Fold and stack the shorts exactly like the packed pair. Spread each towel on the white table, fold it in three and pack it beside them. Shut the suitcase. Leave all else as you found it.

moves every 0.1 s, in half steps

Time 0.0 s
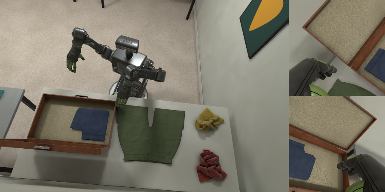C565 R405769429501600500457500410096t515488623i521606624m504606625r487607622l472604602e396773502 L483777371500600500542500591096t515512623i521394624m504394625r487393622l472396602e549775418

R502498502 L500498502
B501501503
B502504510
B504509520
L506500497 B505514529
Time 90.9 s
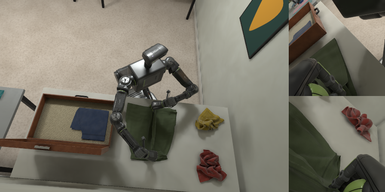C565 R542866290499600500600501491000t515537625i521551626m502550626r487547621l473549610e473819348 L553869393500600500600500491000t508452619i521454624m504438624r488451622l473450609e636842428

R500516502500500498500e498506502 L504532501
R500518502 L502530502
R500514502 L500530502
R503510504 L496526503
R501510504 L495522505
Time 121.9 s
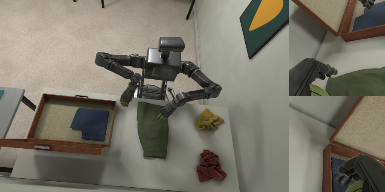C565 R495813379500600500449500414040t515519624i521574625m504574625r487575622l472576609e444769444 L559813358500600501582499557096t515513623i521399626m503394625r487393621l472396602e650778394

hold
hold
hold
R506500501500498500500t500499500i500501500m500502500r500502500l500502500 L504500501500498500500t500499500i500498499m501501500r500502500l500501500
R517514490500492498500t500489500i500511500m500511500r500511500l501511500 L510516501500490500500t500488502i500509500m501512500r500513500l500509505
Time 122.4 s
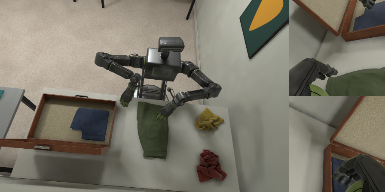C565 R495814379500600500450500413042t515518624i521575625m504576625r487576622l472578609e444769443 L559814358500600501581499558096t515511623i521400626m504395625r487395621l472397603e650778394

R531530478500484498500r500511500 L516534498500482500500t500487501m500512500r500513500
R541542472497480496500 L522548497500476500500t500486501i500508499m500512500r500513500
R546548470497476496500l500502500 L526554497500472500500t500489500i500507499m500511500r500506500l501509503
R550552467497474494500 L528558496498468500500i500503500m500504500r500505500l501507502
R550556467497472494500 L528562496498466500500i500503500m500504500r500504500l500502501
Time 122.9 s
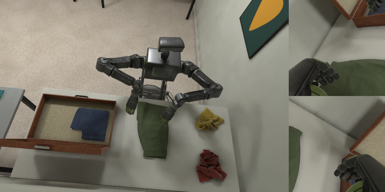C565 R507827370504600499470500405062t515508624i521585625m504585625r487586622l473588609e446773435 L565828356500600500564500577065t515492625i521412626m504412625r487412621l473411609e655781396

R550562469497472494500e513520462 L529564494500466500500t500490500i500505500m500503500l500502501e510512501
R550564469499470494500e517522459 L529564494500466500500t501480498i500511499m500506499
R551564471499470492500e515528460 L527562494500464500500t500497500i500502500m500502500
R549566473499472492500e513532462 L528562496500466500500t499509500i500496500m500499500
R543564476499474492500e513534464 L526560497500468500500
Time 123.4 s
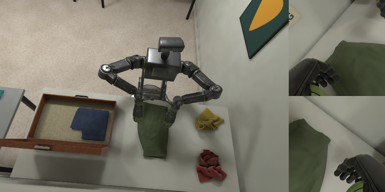C565 R521845362510600501497501400062t515508624i521585625m504585625r487586622l473588609e450779424 L573846354500600500536500593057t515488625i521416625m504415625r487414621l473412610e657786395

R539560479499476494500e514534466 L526556495500470498500t500507500
R536552481497480494500e514530470 L522548497500474498500
R528546486497482494500 L518540498498478500500
R517526494499488496500 L510522501498486500500
hold
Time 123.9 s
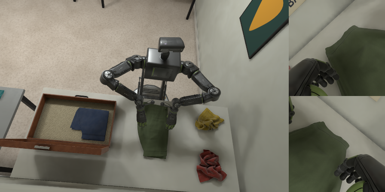C565 R528857358514599502512500401062t515508624i521585625m504585625r487586622l473588609e454787416 L577857353500600499518501598062t515491624i521414625m504415625r487414621l473412610e656792393

L500498502
hold
hold
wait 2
R498498500 L498498502
hold
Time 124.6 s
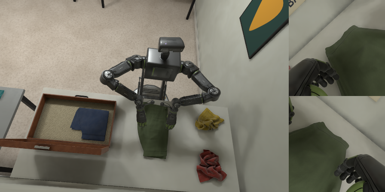C565 R528857357514599502512500401062t515508624i521585625m504585625r487586622l473588609e454787417 L577857353500600500518500598062t515491624i521414625m504415625r487414621l473412610e656792393

hold
hold
R503514504 L502514502
R504530503 L502532502500500502500
R506542503500498498500 L502544502
R506546501499498496500 L502548502500502502500
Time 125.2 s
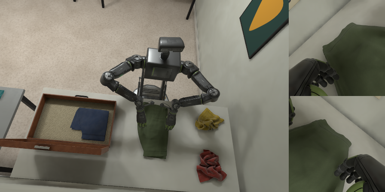C565 R529863358514599502513500401062t515508624i521585625m504585625r487586622l473588609e454790415 L577863353499600500518500598062t515492624i521414625m504415625r487414621l473412610e656795392

R506548501 L502548502501502504500
R506548501500500498500e506526487 L502548502
R506542503500500498500 L502544502500500502500
R504534503500498498500 L502536502500502502500
R502520502 L500520502e498506498
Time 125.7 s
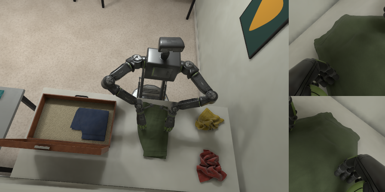C565 R530875358517599502514500401062t515508624i521585625m504585625r487586622l473588609e455798412 L578876353497600501519500598062t515492624i521414625m504415625r487414621l473412610e656804392

L500504502e496500499
hold
hold
hold
hold
R500500502 L500500502
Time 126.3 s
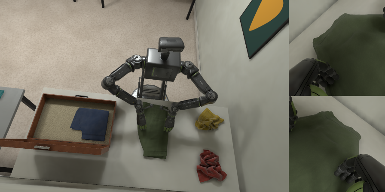C565 R530876358517599502514500401062t515508624i521585625m504585625r487586622l473588609e455799412 L578877353497600500519500598062t515492624i521414625m504414625r487414621l473412610e656803392

R500504502 L500504502
R502506502 L500506502
R503508504 L500508502
R503506504 L500508502
R502506502 L501508504
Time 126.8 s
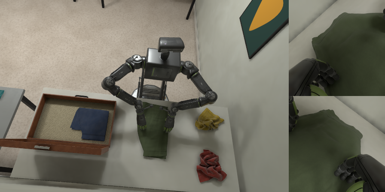C565 R530878358517599502514500401062t515508624i521585625m504585625r487586622l473588609e455800412 L577878353497600500520501598062t515492624i521414625m504414625r487414621l473412610e656805392

R502506500 L503506504
R502506502 L502504502
R503506504 Lr500501501
R503506504m499501501 L500504502m499500501
Rm499502501
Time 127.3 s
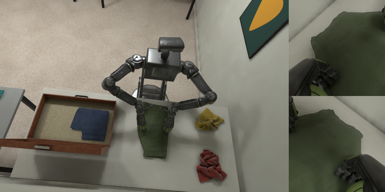C565 R531879358517599501514499401062t515508624i521585625m504585625r487586622l473588609e456801411 L577879353497600500520501598062t515492624i521414625m504414625r487414622l473412610e655805391

R500508502 L500506502
Rm500502501 Li501500500
hold
Rm500503501r500501500 L502506502r501501500
R501508504t500501500
hold
Rr501502500 Lr500500499
Rm500504501 Lm500499500
Rt500506500i500495500m500496501r500495500l500495500 Lt500495500i500505500m500505500r499505500l500503500
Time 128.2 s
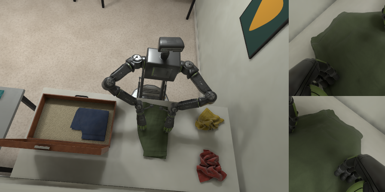C565 R531879358517599501514499401062t515508624i521585625m504585625r488586622l473588609e456802411 L577880353497600499520501598062t515492624i521415625m504415625r488414621l473412610e655806391

Rr500495500 L502508502
Ri500495500m500495500r500495500l500496500 Li500505500r500505500l500503499
Rt500505500i500495500m500495500r500495500l500496500 Lt500495500i500505500m500505500r500505500l500503499
Rt500505500i500495500r500495500l500496500 Li500505500r500505500l500504500
Ri500495500m500496501r500495500l500496500 Li500505500m500505500r500505500l500505500
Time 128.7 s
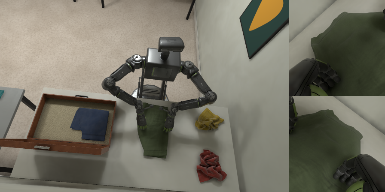C565 R531879357517599501514499401050t515513624i521577625m504579625r488579622l473579609e456802411 L577880353497600499520501598051t515488624i521421625m504421625r488422622l473419609e655806391

Rt500505500i500495500m500496501r500495500l500496500 Lt500495500i500505500m500504500r500505500l500505500
Ri500495500m500496501r500495500l500496500 Li500505500m500504501r500505500l500505500
Rt500505500i500495500m500496500r500495500l500496500 Lt500495500i500505500m500504501r500505500l500505500
Rt500505500i500495500m500495500r500495500l500496500 Lt500495500i500505500m500504501r500505500l500505500
Ri500495500r500495500l500496500 Lt500495500i500505500m500505500r500505500l500505500
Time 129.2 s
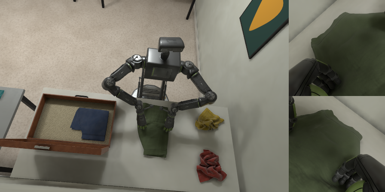C565 R531879357517599501514499401039t515517625i521570625m504573625r488573622l473573609e456802411 L577879353497600499520501598043t515485625i521427626m504427625r488429622l473427609e655806391

Rt500505500i500495500m500496501r500495500l500496500 L501506506t500494500i500506500m500505500r500505500l500505500
Rt500505500i500495500m500496501r500495500l500495500 Lt500494500i500506500m500505500r500505500l500505500
Rt499506500i500494500m500496501r500495500l500495500 L501508504t500494500i500506500m500505500r500505500l500505500
Rt499506500i500494500m499496501r500495500l500495500 Lt500493499i500506499m500505500r500505500l500505500
R499510504t499507499i500494499m499496500r500495500l500495500 Lt500493499i500507499m500504500r500505500l500505500
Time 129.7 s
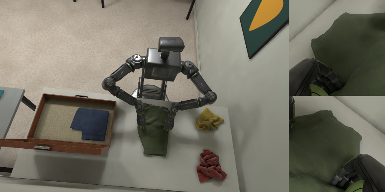C565 R531879357517599501514499401028t515522625i521562626m504567625r488567622l472566609e456802411 L577879353497600500520501598030t515479625i521434625m504434625r488437622l473435609e655806391

Rt500507499i500493499m500495500r500494500l500494500 Lt500493500m500504501r500505500l500505500
Rt500507500i500494500m500495500r500494500l500494500 Lt500494500i500505500m500504500r500505500l500505500
R499508506r500494500l500494500 Lt500494500i500504500m500504500r500506500l500505500
Rt500506500i500495500m500496501r500494500l500494500 Lt500492499i500505500m500505500r500506500l500505500
Rt499508499i500493499m500496500r500494499l500494500 Lt500492499i499505500r500506500l500505500
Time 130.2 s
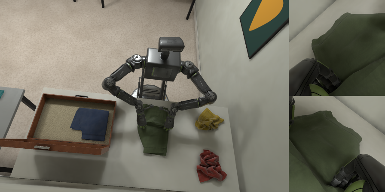C565 R531879357517599501514499401017t516527625i521556626m504562625r488560622l472556610e456801411 L577879353497600500520501598019t515474625i522440626m504440625r488444622l472443609e655806391

Rt499504499i500493499m500495500r500493499l500494500 Lt500497499i499506500m500504500r500506499l500505500
Ri500493499m500495500r500494499l501494500 Li500506499m500505500r500507499l500505500
Ri500493498m500495500r500494500 Li500507499r500506499l500505500
Rt499505499i499495499m499500500r500493500l501498499 L505506505i500507499m500504500r500505500
Rt500519496i498492497m500497499l500501499 Lt500497500m500504500
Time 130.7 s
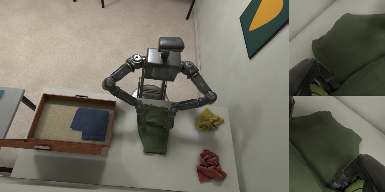C565 R531878357517599501514499401013t516526625i521551626m504558625r487553623l473549609e456801411 L577879353497600500520501598013t515474624i521447626m504446625r487451622l472451609e655806391

Rt502532489i498485493m500494497r501495498l500501500 L503508506i500506499m500504500
Rt504540483i498480491m501491496r501493496 Li500506499m500504500
Rt503538483i497480490m501491496r501493497l500499500 Lm500505500
Rr501495498 Lt500489498m500501499
Rt503538483 Lt502475493i498511495m500504497
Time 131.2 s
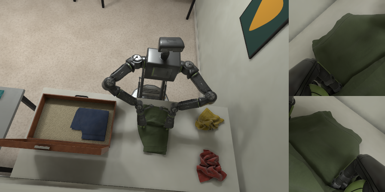C565 R531879358517599502514499401004t516532624i521550626m505553623r488550622l472549609e456801411 L577879353497600500520501598009t515473625i522450626m504449625r487453622l472451609e655806391

Ri497478489r501495498 Lt503463486i497517492m500508496
Rm500493497 Lt504461484i497520491m500509496
Rm500492497 Lt503464484
Lt503463484i496522490m501509496
Lt503462483m502510496
Li497522489
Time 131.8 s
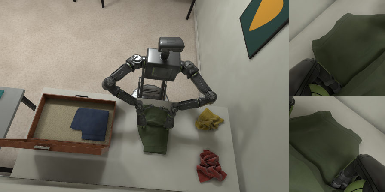C565 R531879357517599501514499401004t517533625i522551626m505553624r488550622l472549609e456801411 L577879353497600500520501598003t516469625i522450626m503451625r487452622l472451609e655806391

Lm502510495
Lt503461483
hold
hold
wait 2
R497500504 L502498502
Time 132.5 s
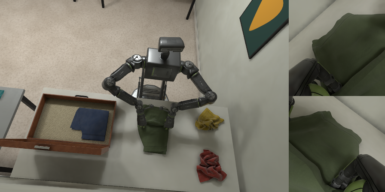C565 R531878358517599502514499401004t517533625i522551626m505553624r488550622l472549609e456801411 L577879353497600500520500598003t517468625i521449626m508451625r487452622l472451609e655806391

R497488504 L502488502
R496478503 L500476502
R496468503 L500466502
R498462502 L502462502
R500462502502500500500e501472504 L502462502e506474503
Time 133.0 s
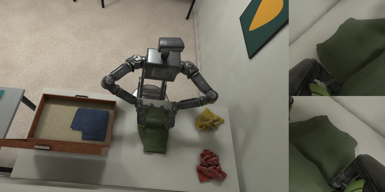C565 R531872358517599502514500401004t517533625i522551626m505552624r488549622l472549609e455798413 L577872353497600500520500598003t517468625i521449626m508450625r487452622l472451609e656802392

R500462500e501470504 L502460502
R498460500e499474506 L502460502
R498460502e497478508 L502460502
R498458502e497478508 L502458502
R498460502e497478508 L500460502502500500500
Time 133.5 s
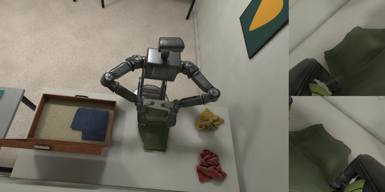C565 R531861358518598503514501401004t517533625i522551626m505552624r488549622l472549609e454791415 L578862353497600501519500598003t517468625i521449626m508450625r487452622l472451609e657796393

R498462500e501480506 L500460500
R498464500e501482506 L502464500
R498466500500502500500e501482506 L502464500
R498470500 L502468502
R496474501 L502472502
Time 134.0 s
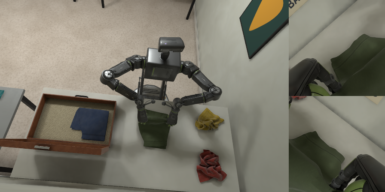C565 R531853357518598503513501401004t517533625i522551626m505552624r488549622l472549609e454786417 L578853353497600501519499598003t517468625i521449626m508450626r487452622l472451609e658791395

R496482501 L502484502
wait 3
R498498502
hold
hold
R498482498 L500480498
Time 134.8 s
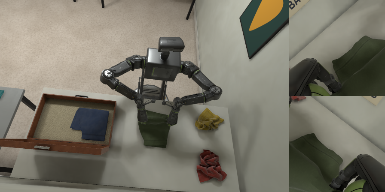C565 R531851358518598503513501401004t517533625i522551626m505552624r488549622l472549609e454785417 L578852353497600502519499598003t517468625i521449626m508450626r487452622l472451609e658790395

R497466496 L499464496
R499456496 L499454496
R499454496 L499452496
R499450494 L499448494498500502500
R499446494e507474507 L499446494e497474506
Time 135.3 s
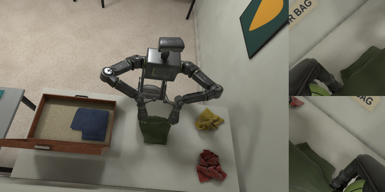C565 R530839356518598503513501401004t517533625i522551626m505552624r488549621l472549609e454781419 L577840351496600501519500598003t517468625i521449626m508450626r487452622l472451609e658786396

R501444492 L499442492e495470507
R499442492 L499440492
R499440490 L499440490
R500440488 L498438488
R500440486 L498438488
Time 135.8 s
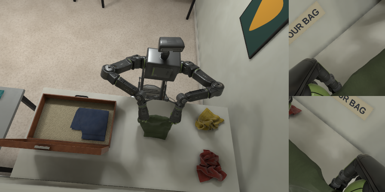C565 R530824352518598503513501401004t517533625i522551626m505552624r488549621l472549609e456775420 L577824348496600501519500598003t517468625i521449626m508450626r487452622l472451609e657779398

R500438486 L498436486
R498438486 L498436486
R498438484e518478500 L498436484e484474504
R500438482 L500440482e482474504
R500440482 L499440480
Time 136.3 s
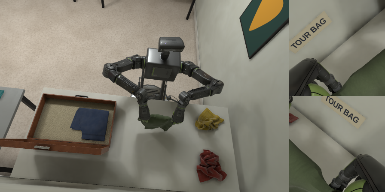C565 R530808347518598503513501401004t517533625i522551626m505552624r488549621l472549609e460769420 L576807343496600501519500598003t517468625i521449626m508450626r487452622l472451609e653772399

R499444480 L499442480
R497448478 L497444480
R497448480 L497446480
R497450480 L497448480
R499454480 L499452480
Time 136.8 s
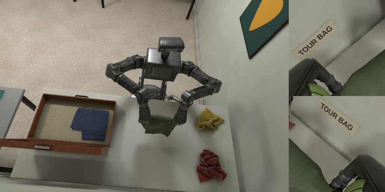C565 R529794341518598503513501401004t517533625i522551626m505552624r488549621l472549609e465766418 L575793337496600501519500598003t517468625i521449626m508450626r487452622l472451609e646768398

R500456482 L500456482
R500460484 L500460482
R498466484e525486493 L498464484
R499478492 L499478492
hold
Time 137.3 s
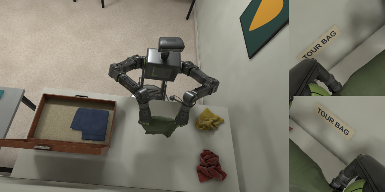C565 R529786337517598503514501401004t517533625i522551626m505552624r488549621l472549609e471763416 L575785332496600501519500598003t517468625i521449626m508450626r487452622l472451609e640765397

hold
hold
hold
hold
hold
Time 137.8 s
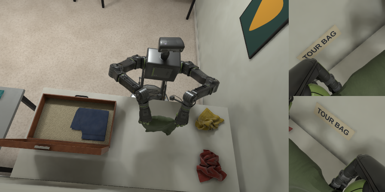C565 R529786337518598503513500401004t517533625i522551626m505552624r488549621l472549609e471763416 L575786332496600501519500598003t517468625i521449626m508450626r487452622l472451609e640765397

hold
R501498504
hold
L500496502
hold
